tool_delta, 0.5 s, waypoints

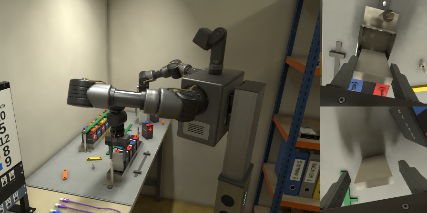R -95 669 1690, 0 100 0, 100 0 4, 85. L -177 649 1054, 1 100 0, -98 1 21, 56. Base. Camera 749, 2 33 94, 100 -5 0

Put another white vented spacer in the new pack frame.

R500499503500500501468 L500499521500500500512 B500500500
